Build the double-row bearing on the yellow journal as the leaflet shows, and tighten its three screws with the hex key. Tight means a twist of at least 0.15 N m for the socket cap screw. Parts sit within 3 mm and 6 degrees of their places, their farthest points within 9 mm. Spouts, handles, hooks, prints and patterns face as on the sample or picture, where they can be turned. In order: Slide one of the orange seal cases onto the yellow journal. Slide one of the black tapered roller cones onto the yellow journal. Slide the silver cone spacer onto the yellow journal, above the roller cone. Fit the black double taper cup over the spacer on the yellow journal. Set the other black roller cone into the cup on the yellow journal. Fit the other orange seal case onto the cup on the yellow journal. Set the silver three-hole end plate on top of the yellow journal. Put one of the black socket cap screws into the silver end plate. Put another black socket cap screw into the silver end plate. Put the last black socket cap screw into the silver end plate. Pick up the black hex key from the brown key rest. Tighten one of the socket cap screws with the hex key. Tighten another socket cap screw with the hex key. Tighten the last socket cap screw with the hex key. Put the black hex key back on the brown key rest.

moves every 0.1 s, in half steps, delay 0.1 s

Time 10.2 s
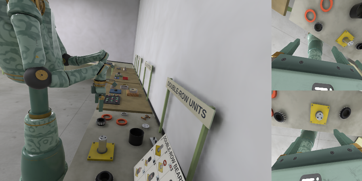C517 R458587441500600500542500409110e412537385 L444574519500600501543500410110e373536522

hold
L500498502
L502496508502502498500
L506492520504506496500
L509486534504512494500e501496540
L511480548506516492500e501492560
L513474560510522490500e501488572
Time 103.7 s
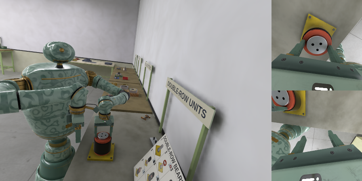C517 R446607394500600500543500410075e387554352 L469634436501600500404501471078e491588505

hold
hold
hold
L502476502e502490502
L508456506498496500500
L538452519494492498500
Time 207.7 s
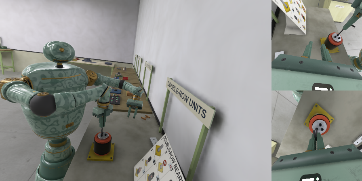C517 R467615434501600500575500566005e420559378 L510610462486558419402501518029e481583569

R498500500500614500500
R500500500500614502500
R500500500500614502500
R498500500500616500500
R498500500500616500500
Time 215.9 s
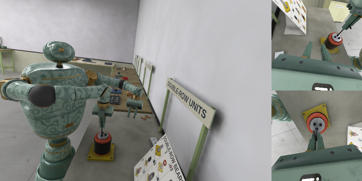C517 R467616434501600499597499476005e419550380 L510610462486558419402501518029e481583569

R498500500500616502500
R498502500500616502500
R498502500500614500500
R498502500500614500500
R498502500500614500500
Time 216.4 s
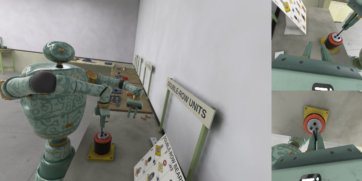C517 R467616434501600499538499407005e418541384 L510610462486557419402501518029e481583569

R498502500500614500500
R498502500500614500500
R498502500500616500500e496468526
R498502500500616500500e500486514
R498502500500614500500e500498502
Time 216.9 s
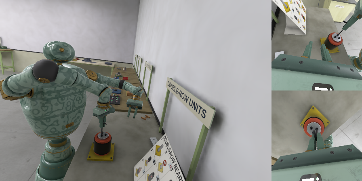C517 R467616434501600499438500421005e417531390 L510610462486557419402501518029e481583569

R498502500500614500500e500494508
R498502500500614500500
R498502500500606500500
R498502500500568500500
R498502500500526500500
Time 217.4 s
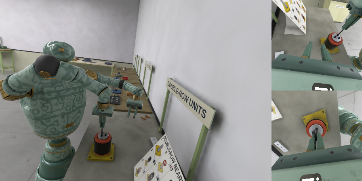C517 R467616433500600499401501511005e416525396 L510610462486557419402501518029e481583569

hold
hold
R498500502498492502500
R498498502498486502500
R498492500500482500500
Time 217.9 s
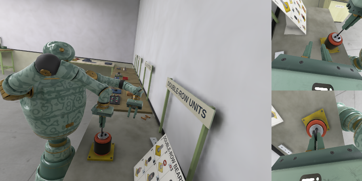C517 R467616433500600499400500509005e416525396 L510610462486557419402501518029e481583569

R498486500502476500500
R498488500500444500500
R500496502500408500500
R500500500500388500500
R500500498500386500500
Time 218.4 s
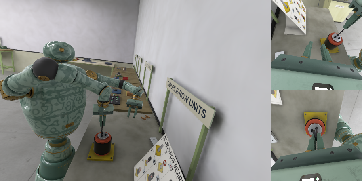C517 R467614434500600499413500450005e417531389 L510610462486557419402501518029e481583569

R500498500500386500500
R498498502498386500500
R498500502498386500500
R498500500500386502500
R500500498500384502500
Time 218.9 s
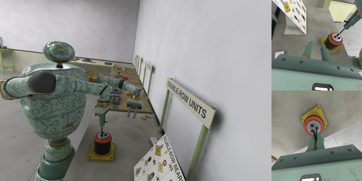C517 R467614434500600499489499401005e418541383 L510610462486557419402501518029e481583569

R500500500500384500500
R500500500500386500500
R498500502500386500500
R498500500500386500500
R498500500498386500500
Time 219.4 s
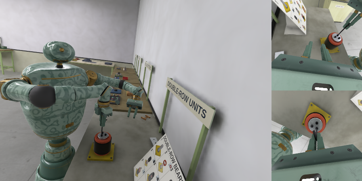C517 R467614434500600500586500449005e419555379 L510610462486558419402501518029e481583569

R500500500498386500500
R500500502500384500500
R498500502500384500500
R498500500500386500500
R498500500500386500500
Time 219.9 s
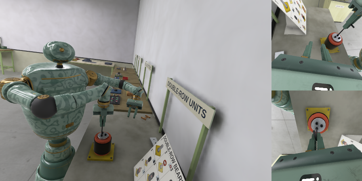C517 R467614434500600499587500549005e420566379 L510610462486558419402501518029e481583569

R500500500500392500500
R500500500500430500500
hold
R498500500
hold
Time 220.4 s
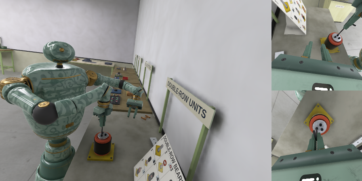C517 R467614434500600499551501586005e421571379 L510610462486558419402501518029e481583569

hold
R498502500
R498504500
R500506500500504500500
R500506500500506500500e500510502
R498504500500506500500
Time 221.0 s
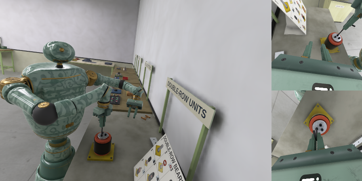C517 R467615434500600500554500584005e420573379 L510610462486557419402501518029e481583569

hold
hold
R500498500500546500500
R500498500500592500500
R500500500500612500500
